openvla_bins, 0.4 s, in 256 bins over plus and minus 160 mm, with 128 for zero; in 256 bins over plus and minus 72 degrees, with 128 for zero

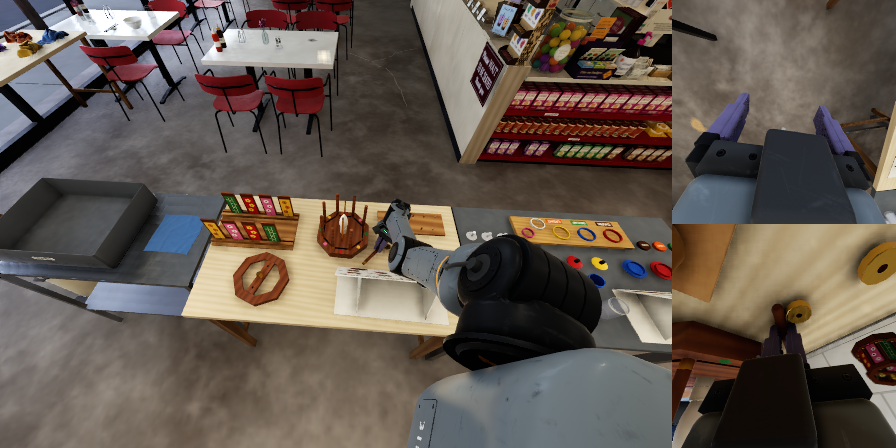R 185 102 1082, -27 75 61, 71 58 -40, 11. L -175 566 496, -17 51 85, 41 -75 53, 94. Base. Head -66 55. Camera 960, 0 -57 -82

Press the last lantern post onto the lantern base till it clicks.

127 114 109 128 128 128 0 128 128 128 128 128 128 255 128 128 128 128 128
